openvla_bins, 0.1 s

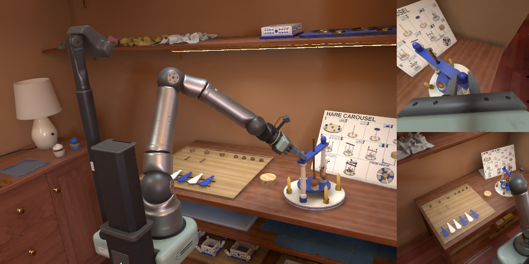R 405 90 1466, 84 51 17, 0 32 -95, 23. Camera 1594, -10 -94 -32

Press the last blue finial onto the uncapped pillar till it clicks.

128 128 128 128 128 128 101
